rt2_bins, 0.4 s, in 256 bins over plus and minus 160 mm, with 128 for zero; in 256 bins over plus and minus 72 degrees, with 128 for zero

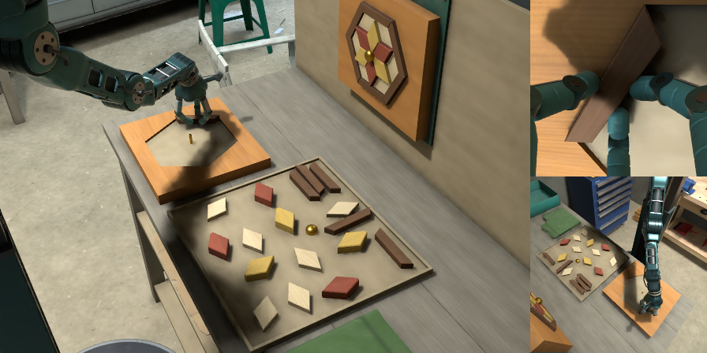R 532 377 49, 5 8 -100, -55 -83 -9, 26, tips 0 -26 153, 16 9 151, -16 9 151. Base. Camera -34 -1170 1098, 35 70 -62, 87 -49 -6

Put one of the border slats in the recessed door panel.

0 128 128 128 128 128 128 185 128 119 130 139 134 131 117 134 131 128 128 128
